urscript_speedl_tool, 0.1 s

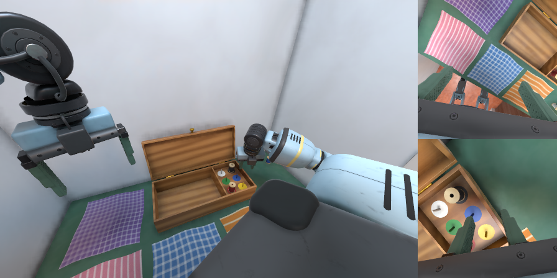R 181 476 491, 3 97 23, 100 -3 -2, 44. L -224 212 202, 0 100 0, 74 0 67, 110. Base. Head -42 33. Camera 617, 0 55 84, 100 0 0

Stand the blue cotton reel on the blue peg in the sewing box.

speedl(in_tool([0.099, 0.106, 0.041, -0.17, 0.02, 0.64]), a=5) # right
rq_move(154) # right
speedl(in_tool([0.000, 0.000, 0.000, 0.00, 0.00, 0.00]), a=5) # left
rq_move(0) # left
set_base([0.000, 0.000, 0.00])
set_head([0.00, 0.00])
